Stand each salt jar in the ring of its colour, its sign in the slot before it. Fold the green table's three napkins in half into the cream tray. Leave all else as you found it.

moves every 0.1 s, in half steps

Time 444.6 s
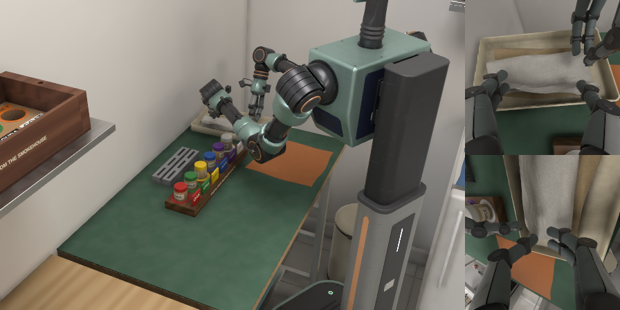C533 R524759726483590459534544583013t500484646i512515646m488515647e590708693 L500760721525577559588507453110t500565646i512437647m488437647e530728621

L510514493498504501500
L510516493497504500500
L508514494497504500500
L504514495498504501500
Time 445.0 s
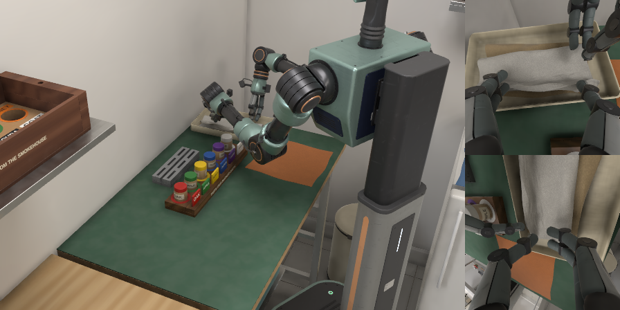C533 R524759726483590459534544583013t500484646i512515646m488515647e590708693 L502763719527578557587506450110t500565646i512437647m488437647e531728621

L503516498498504501500
L503518498
L503514500498502501500
L503514500
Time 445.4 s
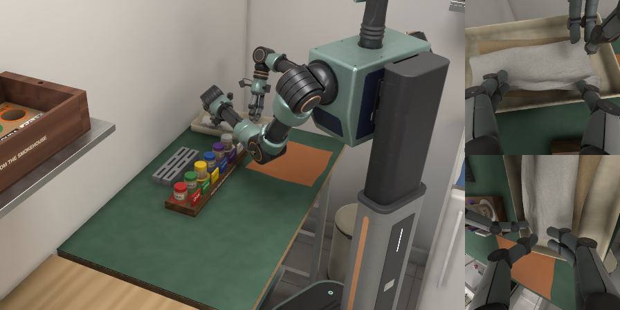C533 R524759726483590459534544583013t500484646i512515646m488515647e590708693 L502766719528578556586506449110t500565646i512437647m488437647e531728621

L504510502
L503506500
hold
hold
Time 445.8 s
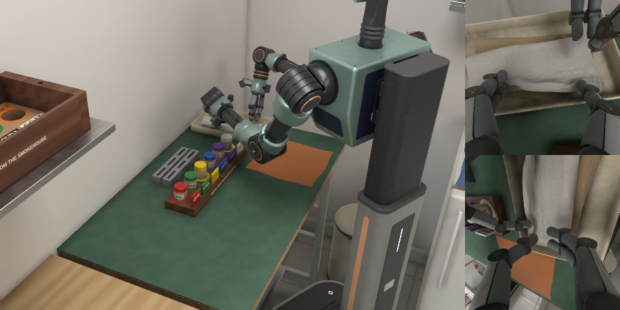C533 R524759726483590459534544583013t500484646i512515646m488515647e590708693 L502769720527579555585506448110t500565646i512437647m488437647e531728621

L502498499
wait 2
L502500499
L502502499
L502502499
L502502499
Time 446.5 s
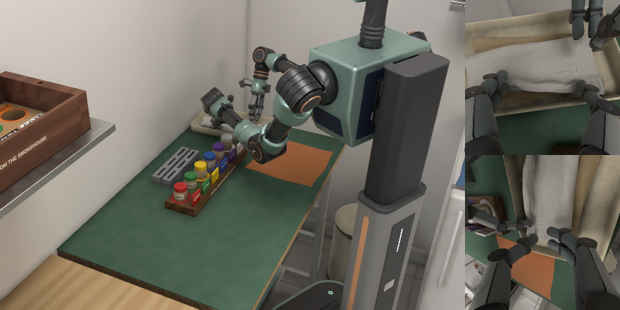C533 R524759726483590459534544583013t500484646i512515646m488515647e590708693 L502769720527579555585506448110t500564646i512437647m488437647e531728621

hold
L502502499
hold
L500502497
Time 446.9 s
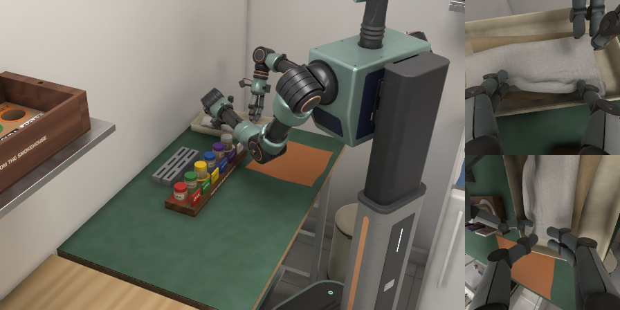C533 R524759726483590459534544583013t500484646i512515646m488515647e590708693 L502770720527579555585506448110t500564646i512437647m488437647e531728621

L500502497
hold
L502502499
hold
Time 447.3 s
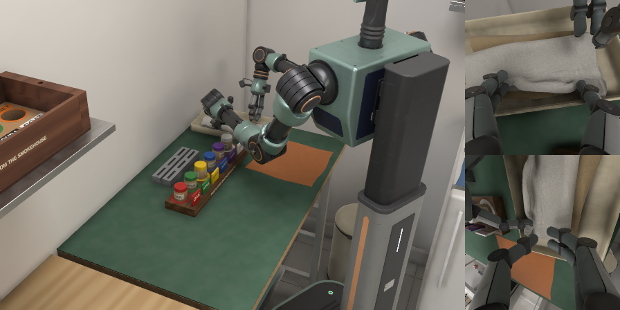C533 R524759726483590459534544583013t500484646i512515646m488515647e590707693 L502771720527579555585507448110t500564646i512437647m488437647e531728621

L502502499
Lm500499500
Lm500499499
hold
Rt500502500m500499500
R500500497t500506500i500495500m500495500
R501504494 Lt500501500
R500508493t500506500i500495500m500495500
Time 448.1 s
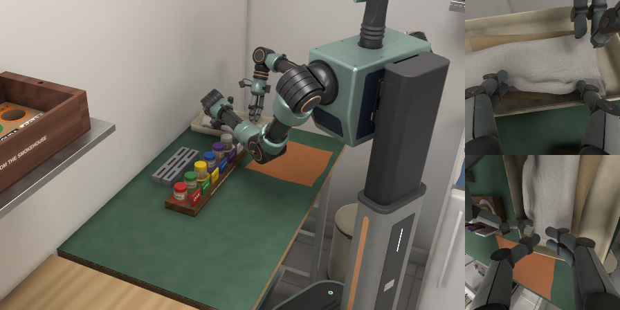C533 R523760725483590459534544583006t500489646i512512647m488512647e590708693 L502771720527579555585506448111t500564646i512437647m488436646e531728621

R498514491t500506500i500495500m500495500
R498518491i500495500m500495500
R500520490i500495500m500495500 Lm500501501
R500518490t500505498i500497499m500496499
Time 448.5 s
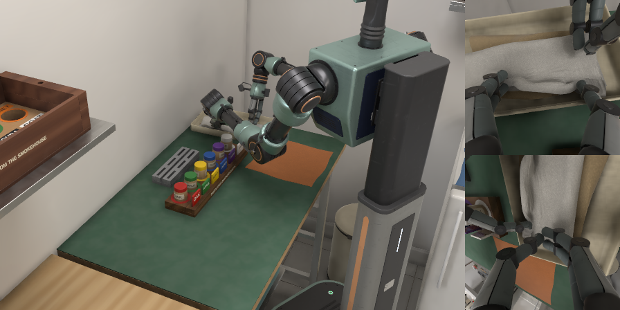C533 R523764724483590459534544583000t500494646i512506647m488507647e590708693 L502771720527579555585506448111t500565646i512437647m488436646e531728621

R497518490t500511494i500492496m500492496
R498516491t500514492i500489495m500489495 Lt500500499
R500510493t500518490i500486493m500486493
R501506494t500511494i500491496m500491496
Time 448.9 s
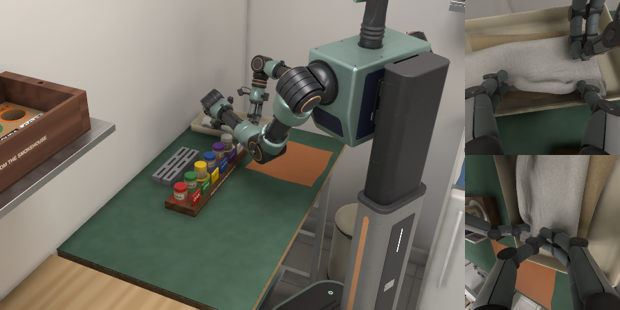C533 R522767723483590459534544583000t500498644i512504645m488504646e590708692 L502771720527579555585506448111t500565645i512437647m488436647e531728621

Rt500504498i500497499m500497499
Rt500499500i500501500m500501500
R502496499
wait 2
Ri500499500 Lt500500501m500501500
R502500499
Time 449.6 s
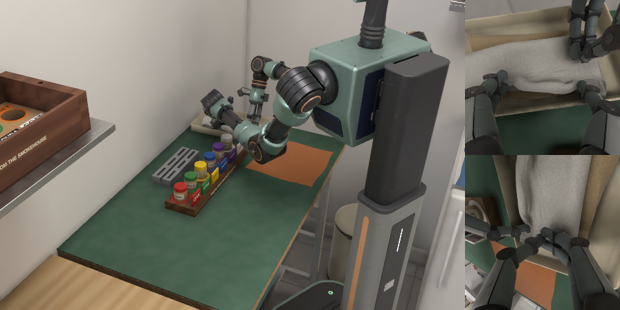C533 R522767722483590459534544583000t500497644i512505646m488505646e590708692 L502771720527579555585507448111t500565645i512437647m488436647e531728621

R502504499m500499500
R502506499t500502500m500498500
R503506498
R503506498
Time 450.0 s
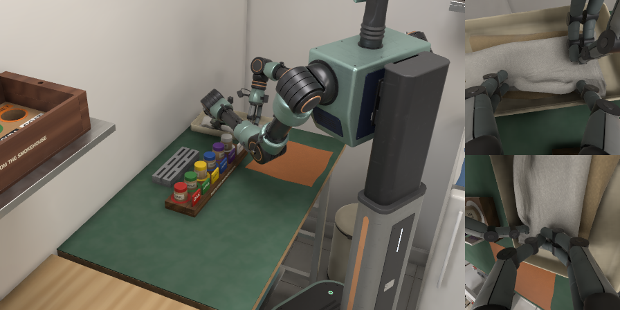C533 R522769722483590459534544583000t500497645i512505646m488505646e590708692 L502771720527579555585506448111t500565646i512437647m488437647e531728621

R502506499t500507497i500495498m500495498
R502504499t500515491i500488494m500488494
R502504499t500522486i500483491m500483491
R503506498
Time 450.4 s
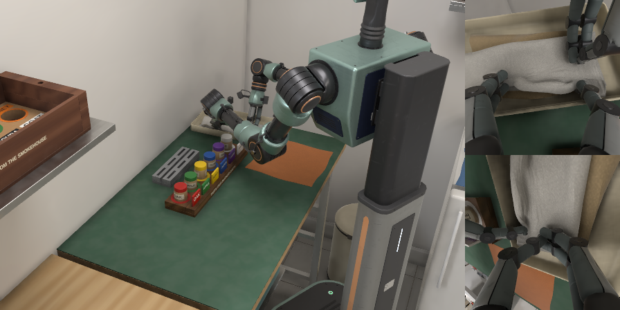C533 R522770722483590459534544583000t500500643i512503645m488503646e590708692 L502771720527579555585506448111t500565646i512437647m488437647e531728621

R503504498t500519488
hold
R502500499
hold
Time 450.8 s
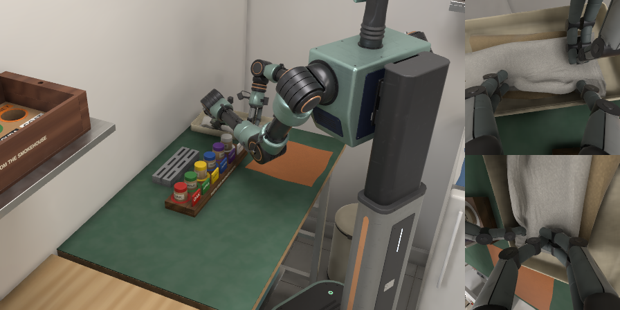C533 R522771722483590459534544583000t500501643i512503645m488503645e590708692 L502771720527579555585506448111t500565646i512437647m488437647e531728621

hold
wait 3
R502498496
R502500496 Lm500500501
hold
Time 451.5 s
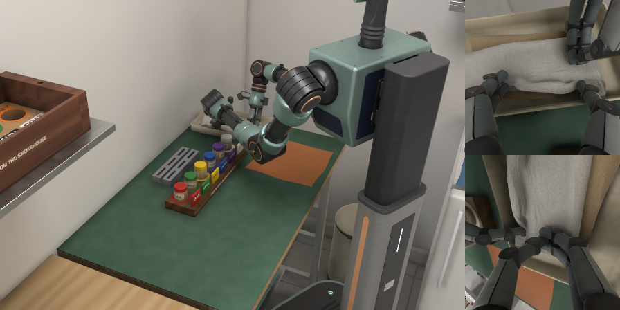C533 R522772722483590459534544583000t500501643i512503645m488503645e590708692 L502771720527579555585506448111t500565646i512437647m488436647e531728621

R500500497 Lt500501499
hold
R502500499
R503500500 Lm500500499
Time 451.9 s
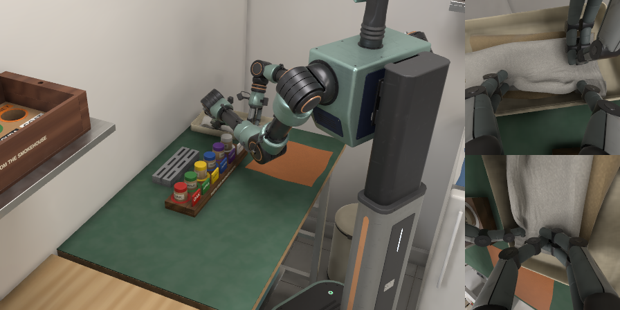C533 R522772722483590459534544583000t500501643i512503645m488503645e590708693 L502771720527579555585507448111t500565645i512437647m488436647e531728621

R505500504
R506500505
R508502507
R507502510 Lt500500501
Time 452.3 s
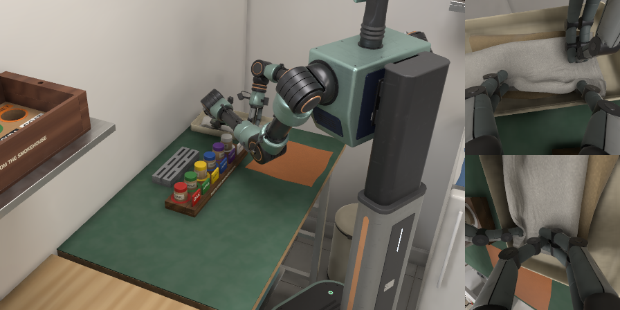C533 R523772724483590459534544583000t500501643i512503645m488502645e590707693 L502771720527579555585506448111t500565645i512437647m488436646e531728621

R509502511
R509504511
R509504511
R509504511 Lm500501501
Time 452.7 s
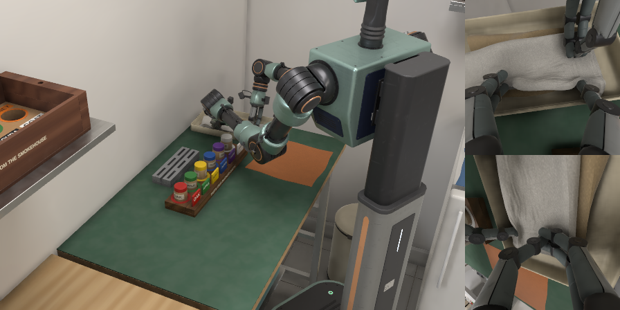C533 R523772726483590459534544583000t500501643i512502645m488501645e590705696 L502771720527579555585506448111t500565646i512437647m488436646e531728621

R511504511
R511506511
R510506510 Lt500499500
R509506508
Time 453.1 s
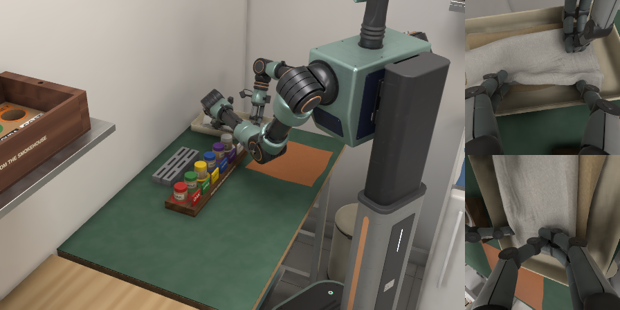C533 R525772728483590459534544583000t500501643i512502645m488501644e590703698 L502771720527579555585506448111t500565646i512437647m488437647e531728621

R508506507 Lm500499500
R508504504
R507504500502500499500
hold
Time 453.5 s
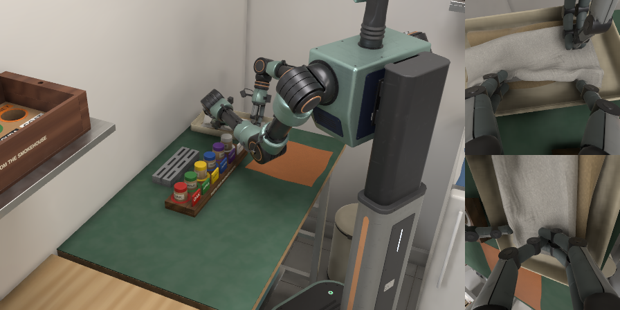C533 R525772730483590459534544583000t500501643i512502645m488501644e591703699 L502771720527579555585506448111t500564646i512437647m488436647e531728621

hold
R504498499 L502492499t500498500i500501500m500501500
R504492499t500512492i500492495m500493495 L500486497t500489500i500510500m500510500
R506482501t500494499i500506500m500506500 L499476496t500489500i500511500m500511500
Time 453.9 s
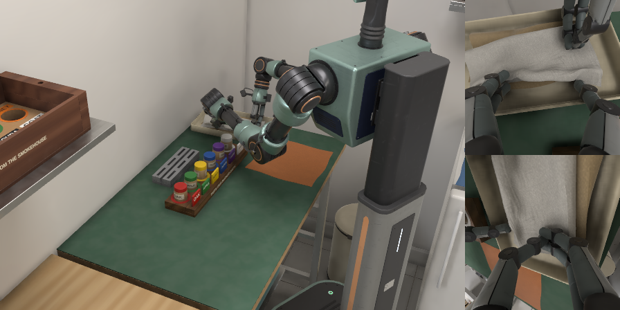C533 R525771730484590460534544583000t500500643i512503645m488503645e591703698 L502769720527579555585506448099t500558646i512443647m488442647e531728621

R506472498t500481502i500514501m500517501 L501470494t500491500i500511500m500510500
R503468498i500515502m500518502 L501468494t500495500i500511500m500510500
R502470496t500482503i500515502 L501472494500504503500t500496500i500511500m500511500
R502476496 L497476500499512508500t500495500i500511500m500511500
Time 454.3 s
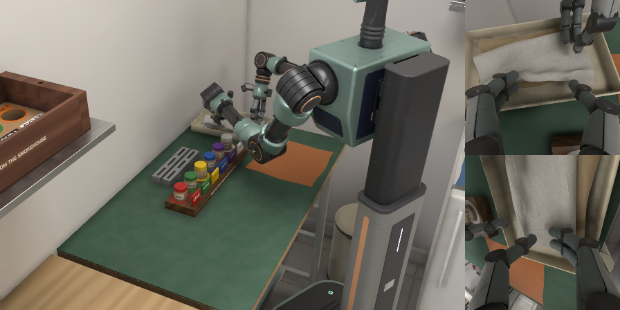C533 R526766730484590460534544583019t500482645i512517646m488519646e591705697 L502764719527579555585507448081t500551646i512454647m488453647e531728621

R502482496498500501500 L495480504498520514500t500493500i500511500m500511500
R502486496 L492482506497524515500t500492500i500512500m500511500
R504486495498500501500 L490482507497524515500t500492500i500512500m500512500
R502486493498498501500 L486482508498524517500t500492500i500506500m500512500
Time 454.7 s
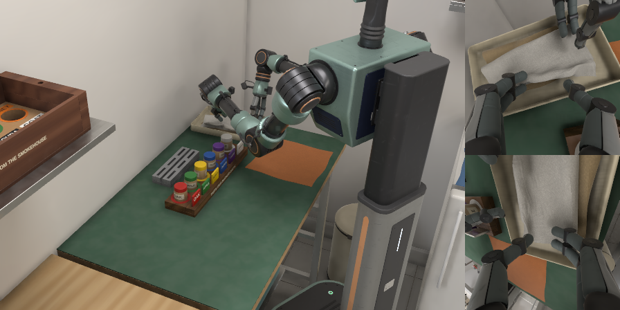C533 R526763730483589459534545583028t500477646i512522647m488522647e592706697 L500761720527583548573515434056t500542646i512469647m488468647e528725626

R503486490 L484482509498524517500t500489500i500506500m500506500
R501488489497500500500 L482486509498524517500t500488499m500504499
R501490489497500500500 L480488510498524517500t500498499i500503499m500504499
R503490490 L479488511498524517500t500492498i500509498m500509498
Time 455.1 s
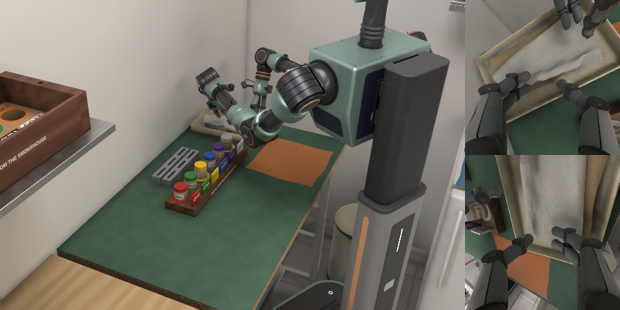C533 R526761728483589457533546582028t500477646i512522647m488522647e592707696 L496758723525587543558522422041t500532645i512474647m488474646e525720630

R503490490 L480488513498524517500t500499500i500502500m500501500
R501490489498500501500 L481490512497524515500t500491499i500506499m500504499
R501490489 L483490511496524518500t500498501i500496501m500496501
R503492490 L484490509496524518500
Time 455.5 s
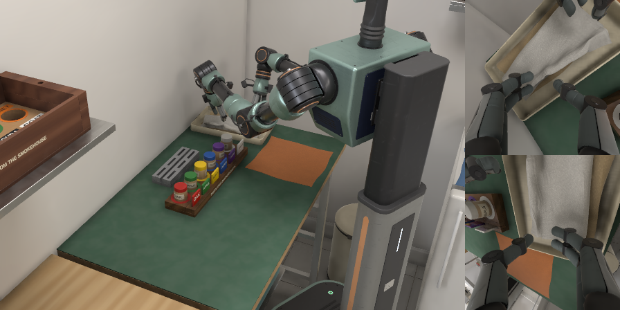C533 R526760726483588457533547582028t500477646i512522647m488522647e592708695 L492757725521591536541526413032t500526645i512477646m488476646e521714636

R501492489498498501500 L487492510498524517500
R500492490 L487494510497524515500
R500492490497500500500 L489494509498524517500
R500492490 L489492509498522517500
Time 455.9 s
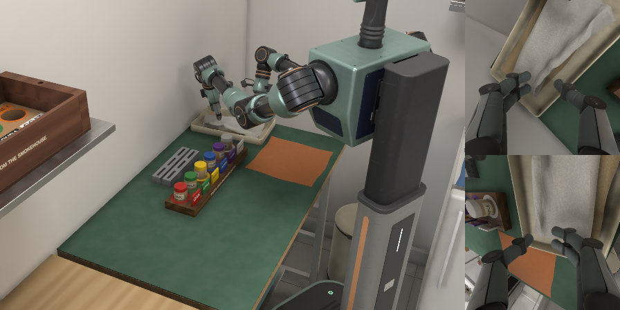C533 R525758725483588455533548581028t500477646i512522647m488522647e592708694 L489756728516593532522528407036t500527646i512474647m488474647e519708640

R501492489498500501500 L490494507498524517500
R500492487 L489492509498524517500
R500494487 L490494507498524517500
R499492488 L489494509498524517500
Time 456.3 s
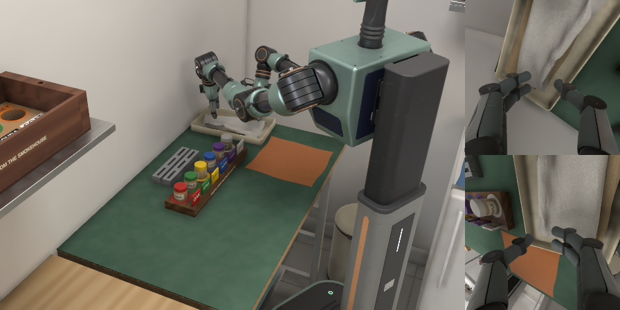C533 R525757723482587455532548581028t500477646i512522647m488522647e592710692 L486755730510596528503528404036t500527646i512474647m488474647e519703643

R500494487497498500500 L492496509497524515500
R500492487 L490494510498524517500
R499494488 L490494507498522517500
R499494488498500501500 L492496506498524517500
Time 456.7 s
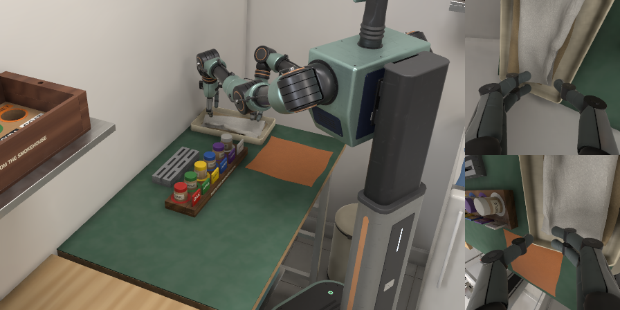C533 R524756721483587453532550581028t500477646i512522647m488522647e591710691 L483755732504597525484525405036t500527646i512474647m488474647e518698646

R499494486 L492496509498524517500
R499496486 L493496508497522515500
R499498488 L495494506497520515500
R500496490 L495496504497518512500
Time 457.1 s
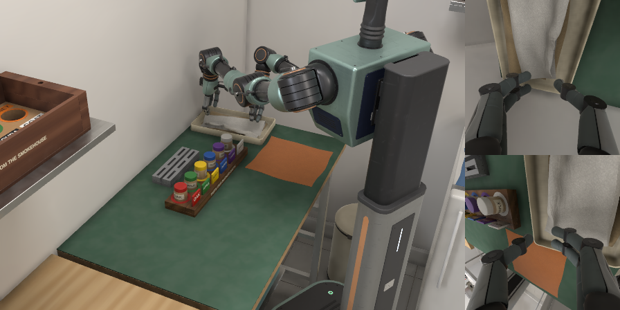C533 R524756719483586453531550581028t500477646i512522647m488522647e591711690 L482754734497597522466520408036t500527646i512474647m488474647e518693648

R500496493498500501500 L497498500499512508500
R501496494 L499496498501506504500
L502498496
hold
hold
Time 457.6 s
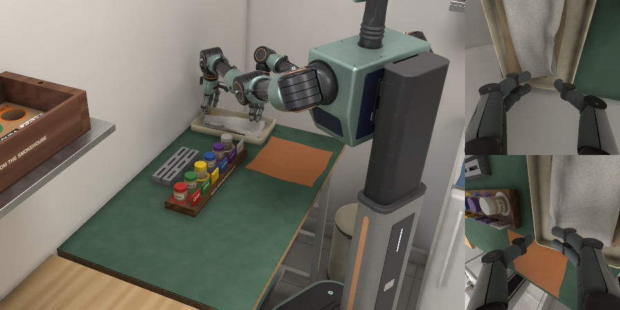C533 R524756718482586452531551580028t500477646i512522647m488522647e591711690 L481754735495597522462519410036t500527646i512474647m488474647e518692649

hold
hold
hold
L502498493
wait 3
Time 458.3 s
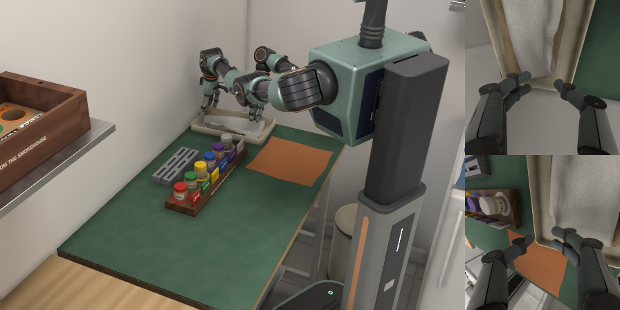C533 R524756718482586452531551580028t500477646i512522647m488522647e591711690 L481755734495597522462519409036t500527646i512474647m488474647e518693649

R502504499 L502500496
R502516499e498512504 L502514496e497512502
R503532498e498530504 L502530496e497530502
R502540499e498540504 L504540495e498540501
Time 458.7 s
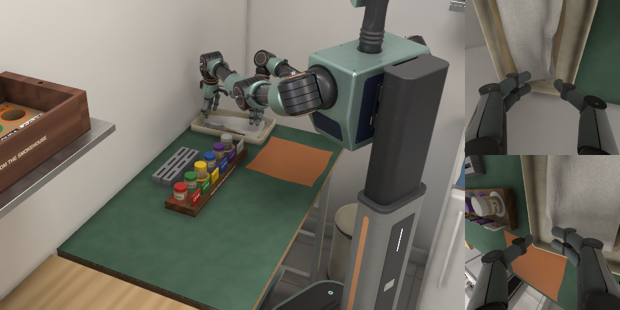C533 R524761718482586452531551580028t500477646i512522647m488522647e591714690 L481759734495597522462519409036t500527646i512474647m488474647e518696649

R500536497e498534504 L502534496e497532502
R500522497e498522504 L502522496e497520502
hold
hold
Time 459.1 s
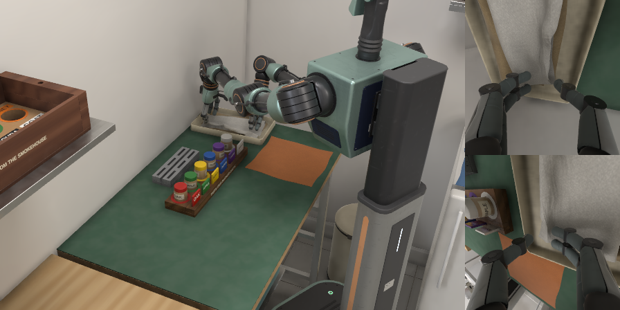C533 R523765718482586452531551580028t500477646i512522647m488522647e591720690 L481763734495597522462519409036t500527646i512474647m488474647e518702649

hold
hold
hold
L503502498t500498499i500502499m500502499
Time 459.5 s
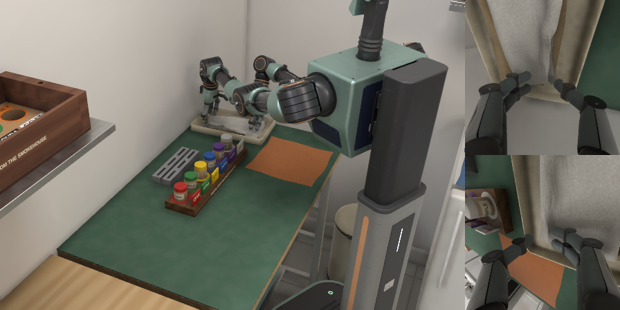C533 R523765718482586452531551580028t500477646i512522647m488522647e591720690 L481763734495597522462519409036t500527645i512474647m488474647e518702649

L505504496t500491497i500507498m500507498
L506508495502500499500t500498500i500502500m500502500
L508510497502502499500t500492498i500507499m500506499
L508514497503502500500t500501502i500500501m500500501
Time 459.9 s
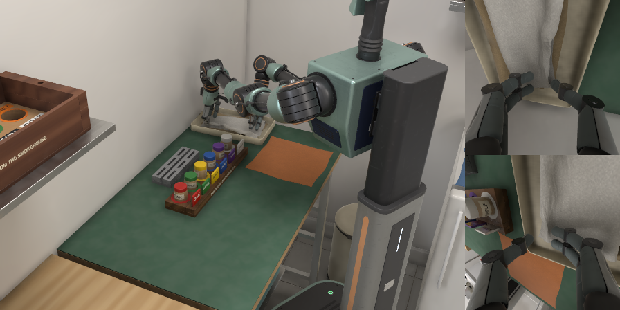C533 R524765718482586452531551580028t500477646i512522647m488522647e591720690 L482766734496597523461520410024t500520644i512480646m488479646e518702649

L508514497503502500500t500496499i500504499m500504499
L506516495503502498500t500503502i500498501m500498501
L505510496
L505508496t500503501m500498501
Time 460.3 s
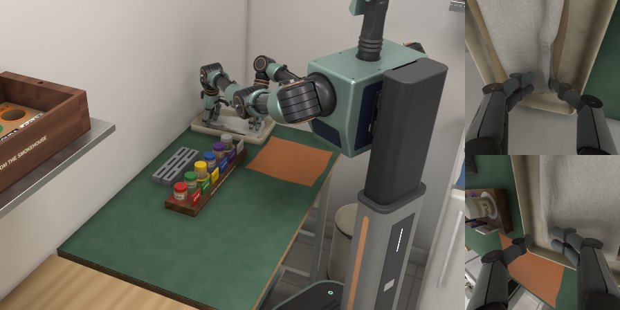C533 R524765718482586452531551580028t500477646i512522647m488522647e591720690 L482769734497597525461522411026t500522645i512479646m488479646e518704648

L508506497
hold
hold
hold
Lt500495500i500505500m500505500
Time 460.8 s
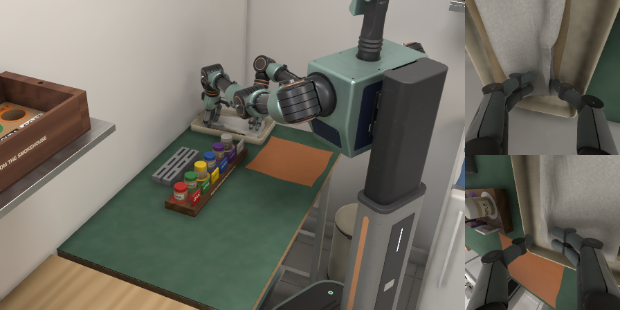C533 R524765718482586452531551580028t500477646i512522647m488522647e591720690 L483770735497597525461522411028t500523646i512478647m488478647e519704648

L501496494
Lt500495500i500506500m500505500
Lt500495500i500506500m500505500
Lt500495500i500506500m500505500
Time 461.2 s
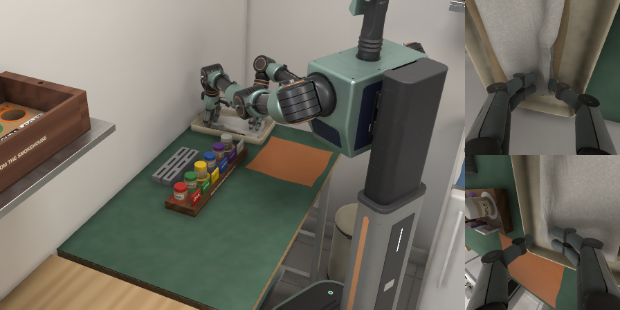C533 R524765718482586452531551580028t500477646i512522647m488522647e591720690 L483770734497597525461522411016t500517646i512485647m488484647e518704648

Lt500495500i500506500m500505500
Lt500495500i500506500m500505500
Lt500495500i500506500m500505500
Lt500495500i500506500m500505500
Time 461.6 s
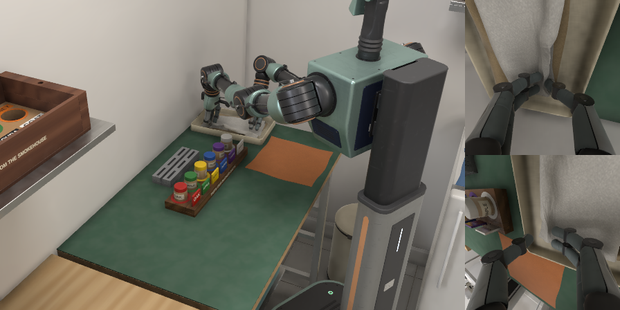C533 R524765718482586452531551580028t500477646i512522647m488522647e591720690 L483770734497597525461522411003t500511646i512491647m488490647e518704648

Lt500495500i500506500m500506500
Lt500495500i500506500m500506500
Lt500495500i500505499m500506500
Lt500494500i500505499m500506500
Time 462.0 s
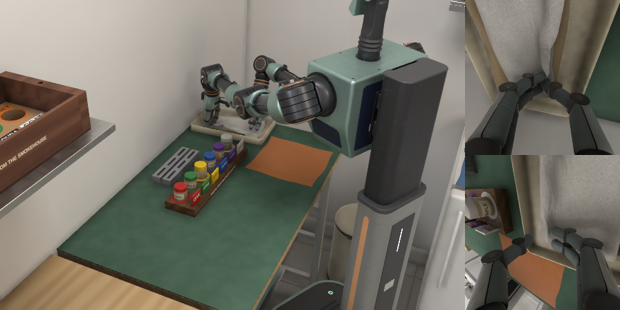C533 R524765718482586452531551580028t500477646i512522647m488522647e591720690 L483770734497597525461522411000t500507647i512495648m488495648e518704648

Lt500490496i500510496m500508497
Lt500482490i500516492m500515492
Lt500475485i500521489m500520489
hold
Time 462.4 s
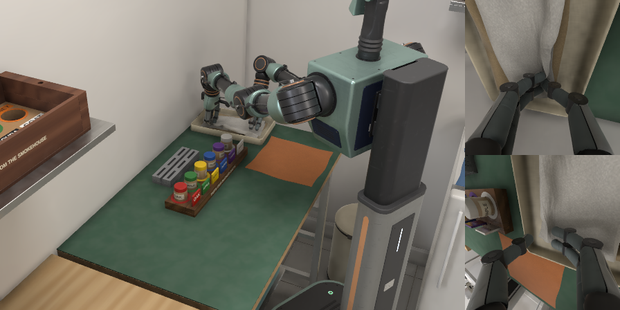C533 R524765718482586452531551580028t500477646i512522647m488522647e591720690 L483770734497597525461522411000t500505646i512497648m488496648e518704648

hold
hold
L502498496
L502500496
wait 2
L501498494
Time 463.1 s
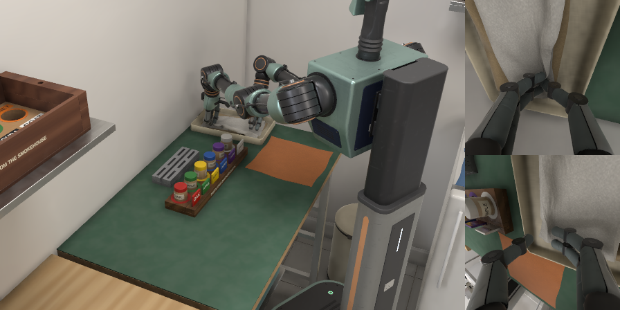C533 R524765718482586452531551580028t500477646i512522647m488522647e591720690 L483770734497597525461522411000t500505646i512497648m488496648e518704648

hold
L504500495
hold
hold
L502498496
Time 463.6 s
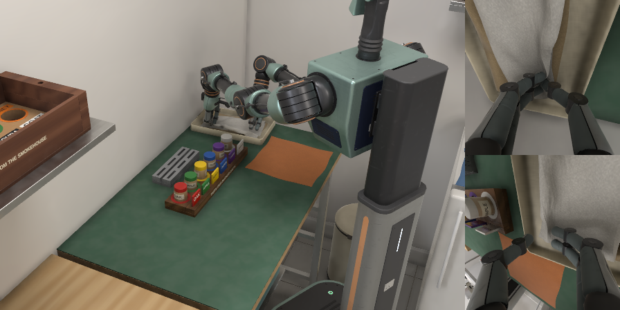C533 R524765718482586452531551580028t500477646i512522647m488522647e591720690 L483770734497597525461522411000t500505646i512497648m488496648e518704648

hold
hold
L502494496504502499500
L502488493506502498500
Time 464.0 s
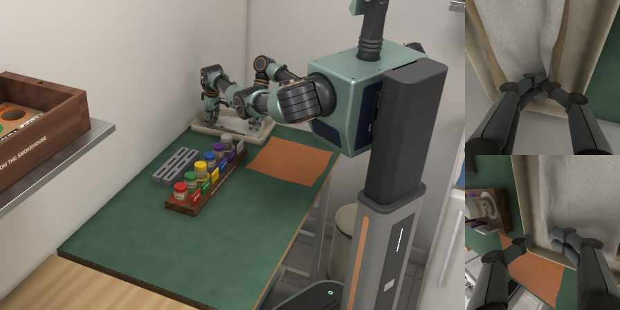C533 R524765718482586452531551580028t500477646i512522647m488522647e591720690 L483770734497597526460523411000t500505646i512497648m488496648e519705647

L502486493509500498500
L502484493512500496500
L502488493515500493500
L502490493516500495500
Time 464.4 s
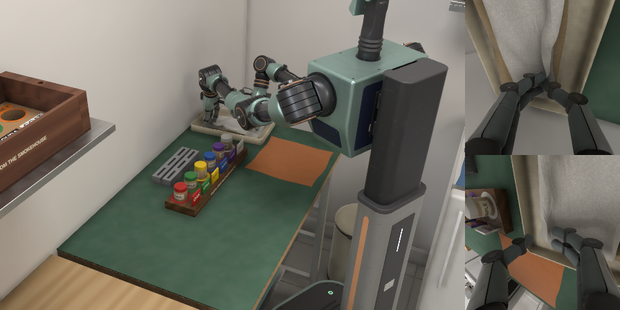C533 R524765718482586452531551580028t500477646i512522647m488522647e591720690 L483768734500594533461530413000t500505646i512497648m488496647e520712643

L501492494516500495500
L501492494518502494500
L501492494518502494500
L501492494518502494500
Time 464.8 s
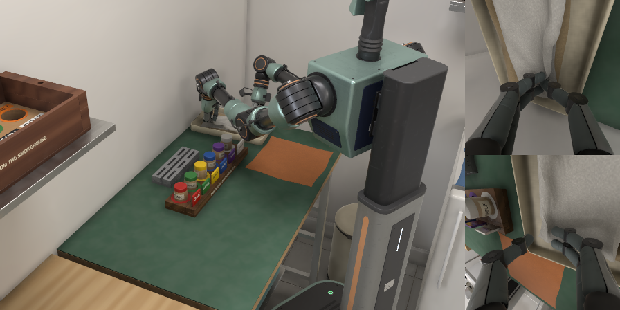C533 R524765718482586452531551580028t500477646i512522647m488522647e591720690 L483766733504590543462541417000t500505646i512497648m488496647e521719638

L502492496518500494500
L501494494518500494500
L502496496515500493500
L502494496514502495500
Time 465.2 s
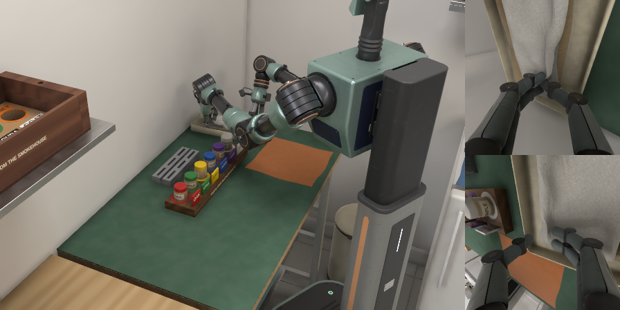C533 R524765718482586452531551580028t500477646i512522647m488522647e591720690 L483765733509584554464553423000t500505646i512497648m488496647e521724634

L502494496512502496500
L500496497510500497500
hold
hold
